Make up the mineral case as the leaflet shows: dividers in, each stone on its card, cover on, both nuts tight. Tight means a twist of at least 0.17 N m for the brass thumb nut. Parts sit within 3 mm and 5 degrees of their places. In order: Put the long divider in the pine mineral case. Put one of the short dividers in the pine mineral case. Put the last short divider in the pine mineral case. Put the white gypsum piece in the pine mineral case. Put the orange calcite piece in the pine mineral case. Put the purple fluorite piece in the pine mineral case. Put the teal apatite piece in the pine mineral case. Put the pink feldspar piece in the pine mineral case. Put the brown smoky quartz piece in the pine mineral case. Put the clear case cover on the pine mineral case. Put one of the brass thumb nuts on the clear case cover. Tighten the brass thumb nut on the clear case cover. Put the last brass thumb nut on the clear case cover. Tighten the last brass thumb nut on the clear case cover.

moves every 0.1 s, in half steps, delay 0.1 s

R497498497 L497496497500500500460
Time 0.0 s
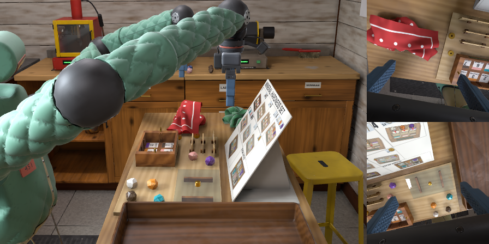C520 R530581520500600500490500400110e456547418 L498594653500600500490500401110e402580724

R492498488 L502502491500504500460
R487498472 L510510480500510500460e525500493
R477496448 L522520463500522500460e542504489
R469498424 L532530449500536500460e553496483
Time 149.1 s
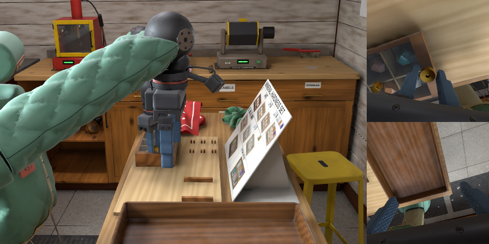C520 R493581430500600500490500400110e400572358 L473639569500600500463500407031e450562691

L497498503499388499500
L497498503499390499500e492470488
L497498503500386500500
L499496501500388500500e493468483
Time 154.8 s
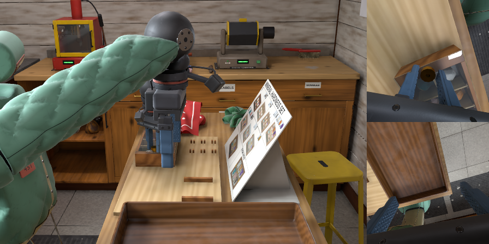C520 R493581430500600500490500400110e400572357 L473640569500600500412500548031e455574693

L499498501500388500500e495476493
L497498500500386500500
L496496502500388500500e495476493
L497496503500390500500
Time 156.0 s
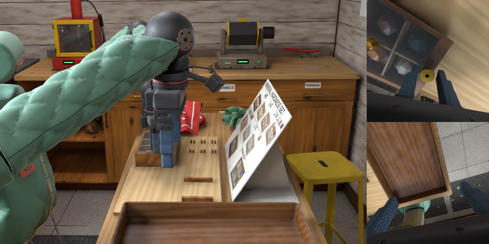C520 R493581430500600500490500400110e400572357 L473640569500600500545500411031e447556690

L499498501500386500500e492464482
L497498503500394500485
L497496503500436500500
hold
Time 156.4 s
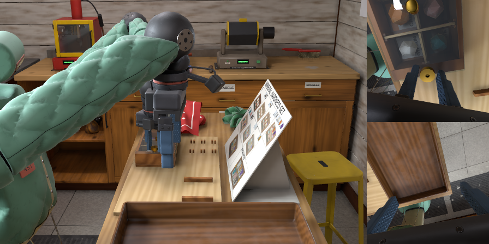C520 R493581430500600500490500400110e400572357 L473639569500600500595500468031e445549687

L499498501
L499498501500500500500
hold
L499498501499508499493
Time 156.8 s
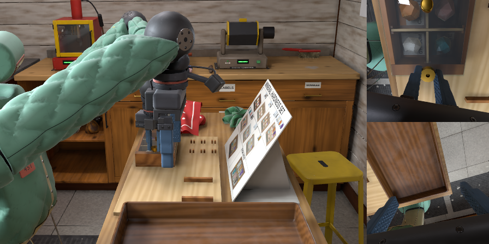C520 R493581430500600500490500400110e400572358 L473639569500600500596500472022e445549687

L499498501499548499504e510514501
L499498501500588500500
L499498501500608500500e522538509
L499498501500614500500
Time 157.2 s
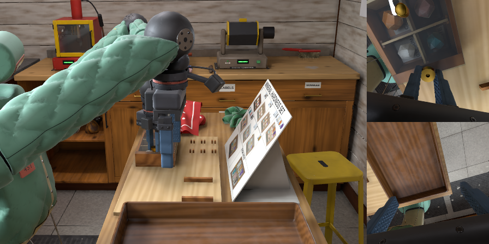C520 R493581430500600500490500400110e400572358 L473639569500600500568500426022e447554689

L499498501500614500500e522538509
L499498501500612500500
L499498501500610500500e517532505
L499498501500610500500
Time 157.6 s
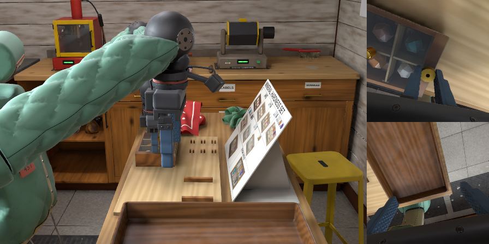C520 R493581430500600500490500400110e400572357 L473639569500600500489500401022e450561691

L499498501500612500500e517532505
L499498501500612500500
L499498501500612500500e516528503
L499498501500610500500
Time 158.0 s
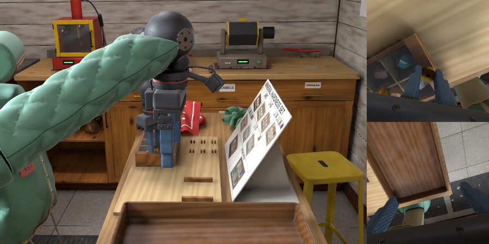C520 R493581430500600500490500400110e400572357 L473640569500600500419501442022e452567692

L499498501500614500500e514528502
L497498500500610500500
L497498500500610500500e514526499
L497498500500614500500
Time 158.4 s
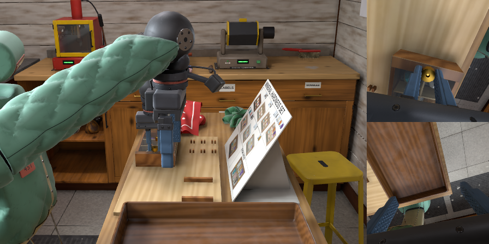C520 R493581430500600500490500400110e400572357 L473640569501600500403501523022e454573693

L499498501500612500500e511524499
L499498501500612500500
L499498501500612500500e513526498
L499498501500614500500
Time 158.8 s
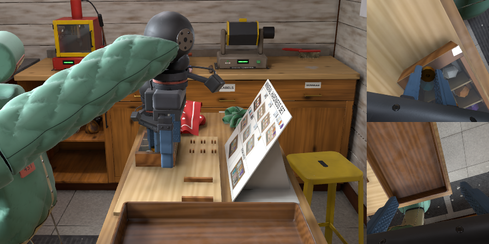C520 R493581430500600500490500400110e400572357 L473640569500600500453500588022e456578694

L499498501500612500500e513526498
L499498501500614500500
L499498501500612500500e511524499
L497498503500610500500
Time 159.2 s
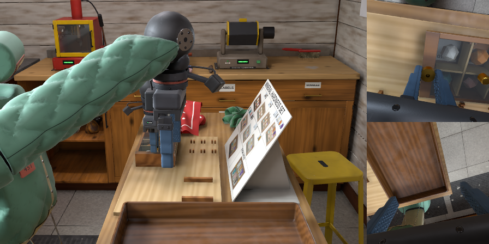C520 R493581430500600500490500400110e400572357 L473640569500600500545500589022e458583694

L497498503500610500500e510522498
L497498503500604500500
L497498503500566500500
hold
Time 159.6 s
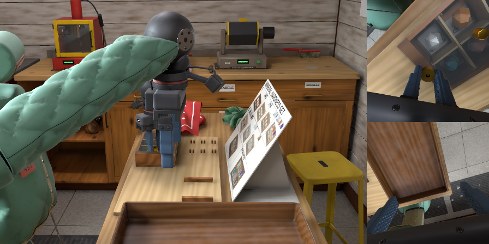C520 R493581430500600500490500400110e400572357 L473640569500600500587500549022e459587694

hold
L497498503500500500500
hold
L497498503500500500510
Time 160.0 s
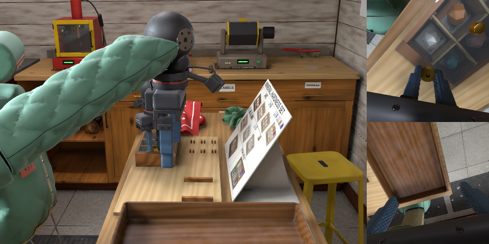C520 R493581430500600500490500400110e400572357 L473640569500600500588500548022e459587694

L497498503500498500509
hold
hold
L499498501500492500500
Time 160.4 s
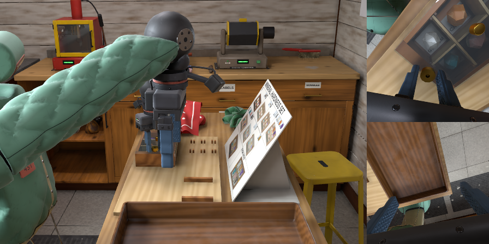C520 R493581430500600500490500400110e400572357 L473640569500600500588500548031e459587695

L499498501500454500500e500490497
L497498500500410500500
L497498500500392500500e497480497
L499498501500390500500
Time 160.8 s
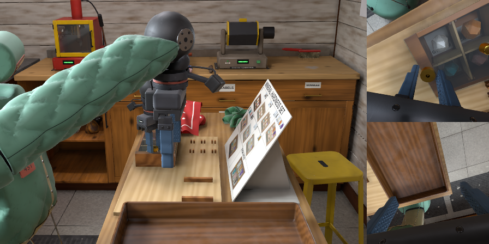C520 R493581430500600500490500400110e400572357 L473640569500600500549500587031e458584694

L499496501500388500500e497482497
L499498501500390500500
L499498501500388500500e498480493
L499498501500390500500
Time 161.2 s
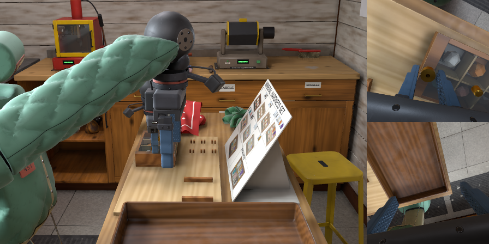C520 R493581430500600500490500400110e400572357 L473640569500600500468500595031e456579694

L499496501500388500500e496478496
L497498503500388500500
L499496501500386500500e497478492
L499498501500388500500
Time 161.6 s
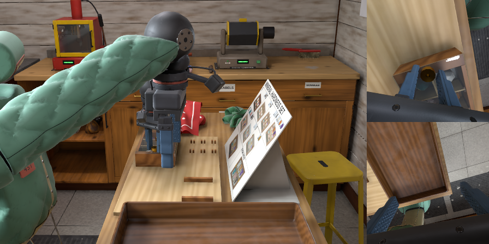C520 R493581430500600500490500400110e400572357 L473640569500600500407500537031e455574693

L499498501500390500500e497478492
L497498503500388500500
L496496502500388500500e497476492
L499496501500388500500
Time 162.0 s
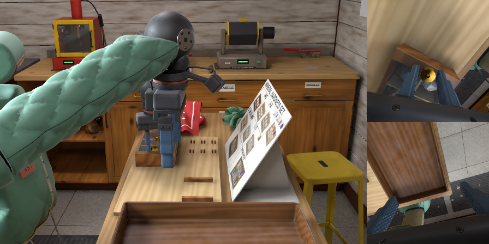C520 R493581430500600500490500400110e400572357 L473640569500600500410500456031e453569692

L499498501500390500500e497476492
L499498501500388500500
L499498501500388500500e494472492
L499498501499390499500
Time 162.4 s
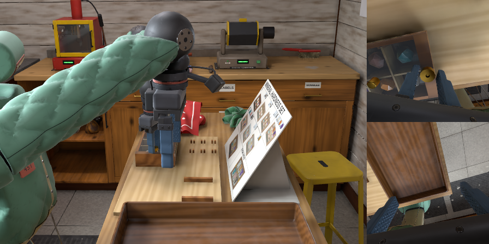C520 R493581430500600500490500400110e400572357 L474640569500600500474500404031e451563691

L497496503499390499500e491472489
L497498503500388500500
L499498501500388500500e494470486
L499498501500386500500
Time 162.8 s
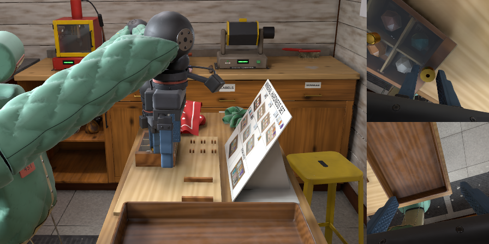C520 R493581430500600500490500400110e400572357 L473640569500600500554500416031e448556689

L497496500499386499500e491466484
L497496503499394499485
L497498503500434500500
L499498501500476500500
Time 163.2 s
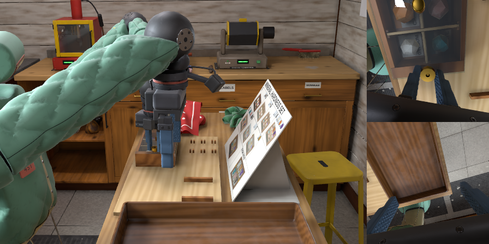C520 R493581430500600500490500400110e400572358 L473640569500600500596500471022e445550687

hold
L499498501500508500500e507500495
L499498501500548500493e513514501
L499498501500590500504
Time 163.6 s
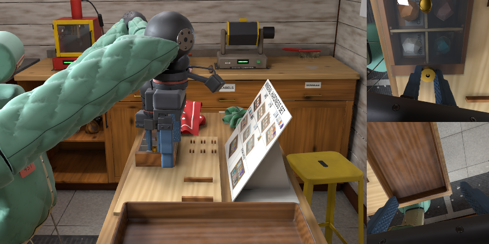C520 R493581430500600500490500400110e400572358 L473640569500600500591500459022e445550687

L499498501500610500500e522540509
L499498501499612501500
L499500501499612501500e520536507
L499500501500612500500
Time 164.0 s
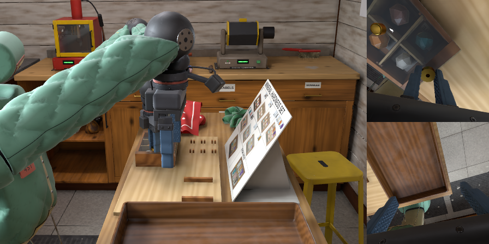C520 R493581430500600500490500400110e400572358 L473640569500600500531500405022e449558690

L499500501500614500500e520534504
L499498501500614500500
L499500501500610500500e516530503
L499500501500612500500
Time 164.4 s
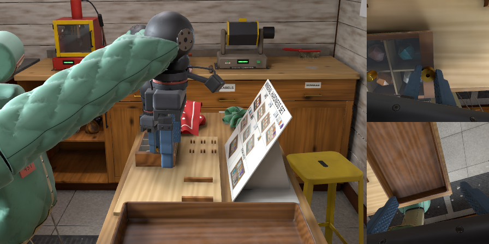C520 R493581430500600500490500400110e400572357 L473640569500600500450500414022e451565692

L499500501500614500500e516532503
L499500501500612500500
L499500501500612500500e516528501
L499500501500612500500
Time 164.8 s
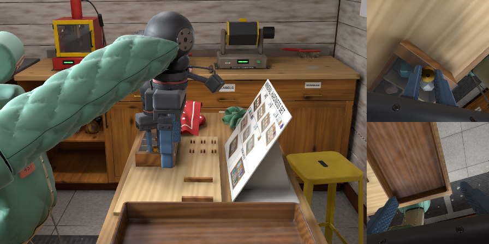C520 R493581430500600500490500400110e400572358 L473640569500600500402500481022e453571693

L499500501500614500500e516530501
L499500501500610500500e513524501
L499500501500610500500
L499500501500614500500e513528501
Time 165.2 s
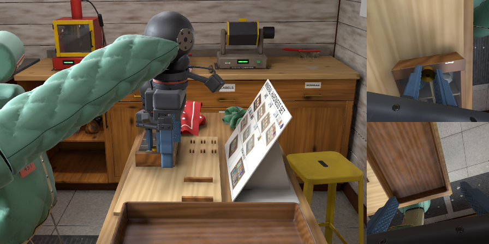C520 R493581430500600500490500400110e400572357 L473640569500600500421500561022e455576694

L499500501500612500500
L499500501500610500500e511524499
L499500501500610500500
L499500501500612500500e513524498
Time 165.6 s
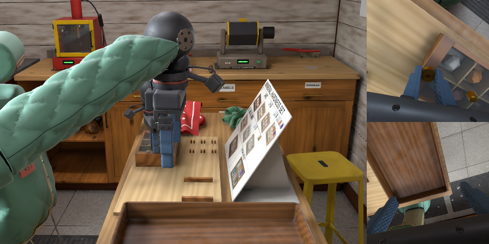C520 R493581430500600500490500400110e400572358 L473640569500600500492500600022e457581694

L499500501500614500500
L499500501500612500500e511524499
L499500501500610500500
L499500501500604500500e510522498
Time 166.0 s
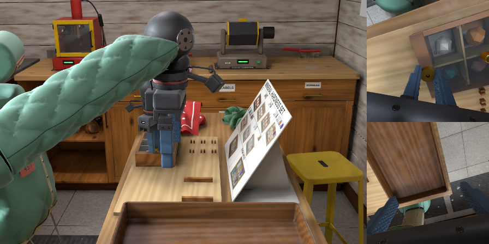C520 R493581430500600500490500400110e400572357 L473640569500600500570500571022e459585694

L499500501500564500500
L499498501500524500500
hold
hold
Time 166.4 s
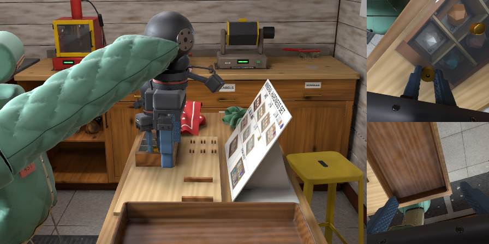C520 R493581430500600500490500400110e400572357 L473640569500600500588500548022e459587694

L499498501500500500510
L499498501500500500509
hold
hold
L496498502500492500500
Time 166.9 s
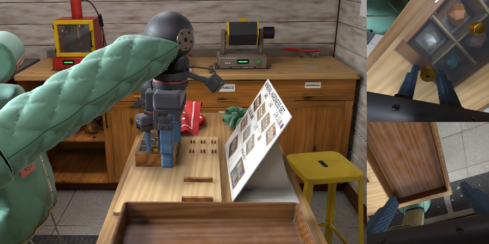C520 R493581430500600500490500400110e400572357 L474640569500600500588500548031e459587694

L496498502500454500500
L499498501500414500500e499488499
L499498501500396500500
L499498501500394500500e497482497
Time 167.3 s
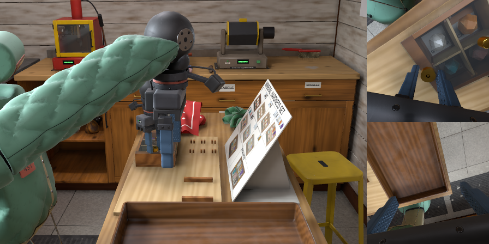C520 R493581430500600500490500400110e400572358 L474640569500600500559500581031e458584694

L499498501500394500500
L499496501500392500500e497482497
L497498503500394500500
L497498503500394500500e497480495
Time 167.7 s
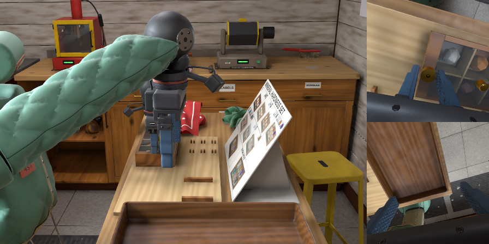C520 R493581430500600500490500400110e400572358 L474640569500600500482500598031e457580694

L499498501500392500500
L497496500501390499500e500478492
L499498501501392499500
L499498501500390500500e497480495
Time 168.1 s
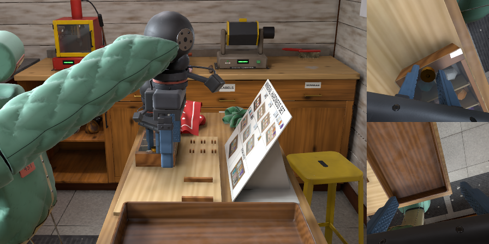C520 R493581430500600500490500400110e400572357 L473640569500600500416500554031e455575693

L499498501499392499500
L497496503500392500500e495478493
L497496503500394500500
L499498501500390500500e495476493
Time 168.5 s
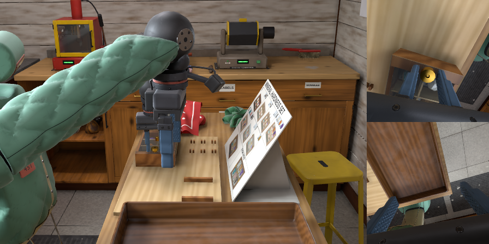C520 R493581430500600500490500400110e400572357 L473640569500600500403500476031e453570693

L499498501500388500500
L497498500499388499500e494474492
L497498500499386499500
L499496501500386500500e495474490
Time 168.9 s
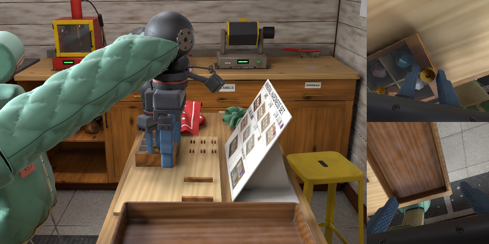C520 R493581430500600500490500400110e400572358 L473640569500600500454500411031e451564691

L500498503499386501500e494472489
L497498503500388500500
L497498503500406500485
L499498501500448500500e500488492
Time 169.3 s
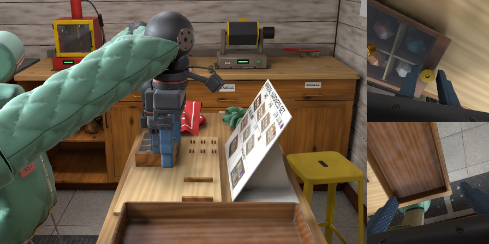C520 R493581430500600500490500400110e400572357 L473640569500600500536500407031e449558690

hold
L499496501499498499500
L499496501499516499500
L499496501500558500493
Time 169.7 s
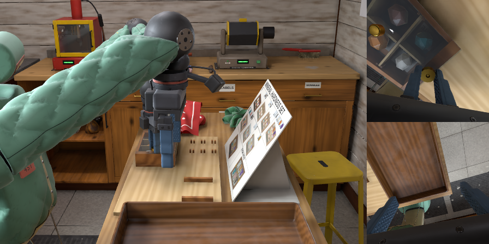C520 R493581430500600500490500400110e400572358 L473640569500600500547500412022e448557690

L499496501500594500504e519528503
L499498501500606500500
L499498501500608500500e516528503
L497496500500608500500
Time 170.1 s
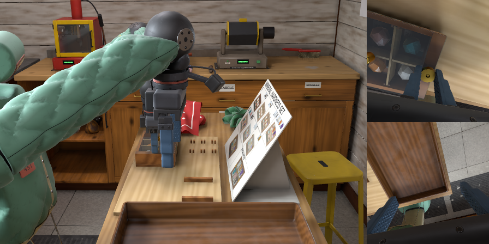C520 R493581430500600500490500400110e400572357 L474640569500600500481500402022e451563691

L497496500500606500500e516530503
L499498501500606500500e516528503
L499498501500608500500
L499498501500608500500e514528502
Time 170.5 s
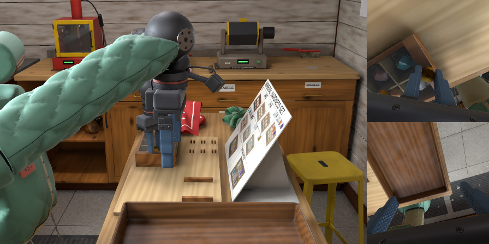C520 R493581430500600500490500400110e400572357 L474640569500600500416500446022e453569692

L499498501500606500500
L497498500500606500500e514528502
L497498500500606500500e513522501
L497498500500606500500
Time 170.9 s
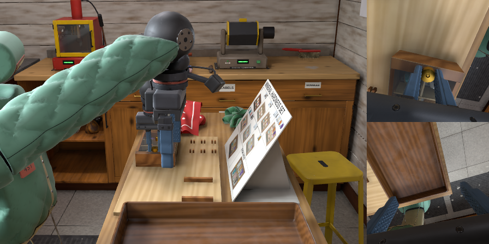C520 R493581430500600500490500400110e400572357 L474640569500600500403500523022e455574693

L499498501500606500500e511526499
L499498501500608500500
L499498501500608500500e511524499
L499496501500608500500
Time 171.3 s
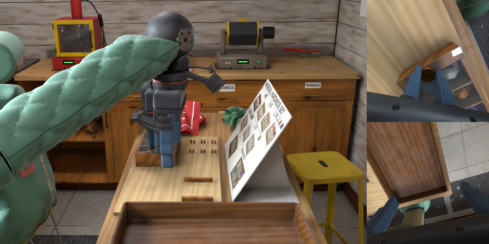C520 R493581430500600500490500400110e400572357 L474640569501600500450500586022e456579694

L497496500500606500500e513522498
L497496500500610500500
L499498501500594500500e510520498
L499498501500552500490
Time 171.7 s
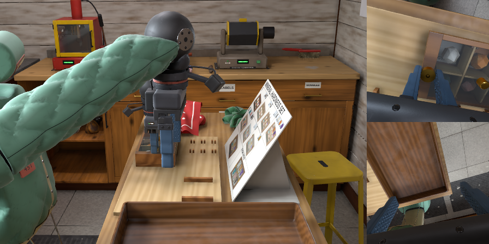C520 R493581430500600500490500400110e400572357 L473640569500600500525500597024e458583694

L496498502500516500490
L496498502500502500490
hold
hold
hold
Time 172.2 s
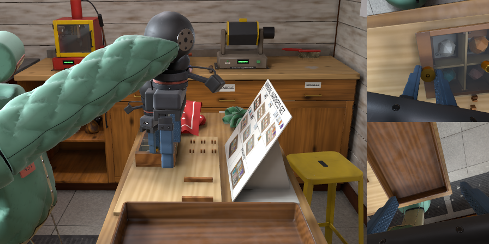C520 R493581430500600500490500400110e400572357 L474640569500600500539500592023e458583694

hold
L497498503500500500510
hold
hold
L499498501
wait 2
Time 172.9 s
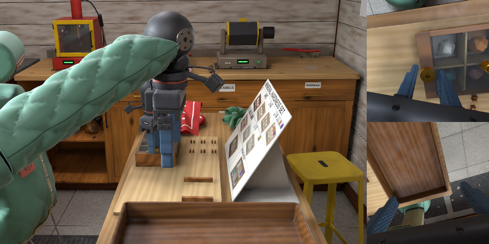C520 R493581430500600500490500400110e400572357 L474640569500600500539500592033e458583694

hold
L496482502
L496464502
L497440503
L496424510e486472501
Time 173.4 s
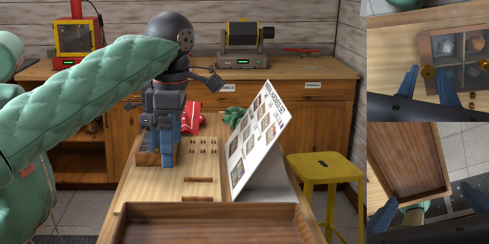C520 R493581430500600500490500400110e400572357 L473635569500600500539500592033e457581694

L490416523e472470513
L484420539500500500526e462484528
L478434555e453498538
L475446564
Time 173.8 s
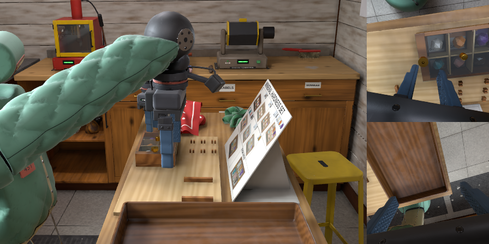C520 R493581430500600500490500400110e400572358 L471618575500600500539500592048e448576700

L480462552
L485476535
L491488516
hold
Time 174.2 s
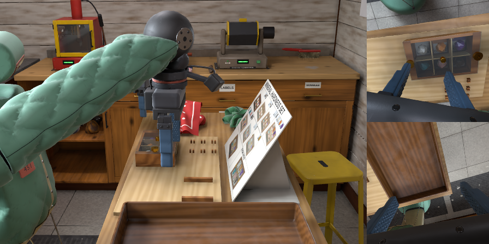C520 R493581430500600500490500400110e400572358 L467611585500600500539500592059e441578706

hold
hold
L499498501
hold
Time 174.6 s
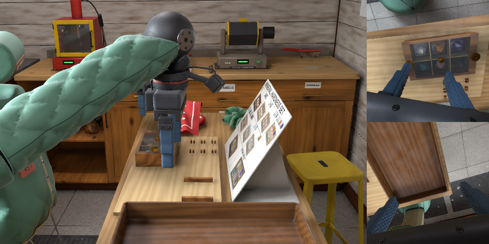C520 R493581430500600500490500400110e401572358 L467611585500600500539500592059e441578706

hold
hold
hold
hold
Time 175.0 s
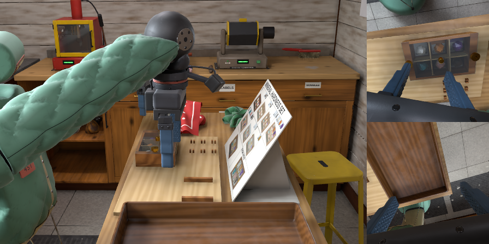C520 R493581430500600500490500400110e401572358 L467611585500600500539500592059e441578706

hold
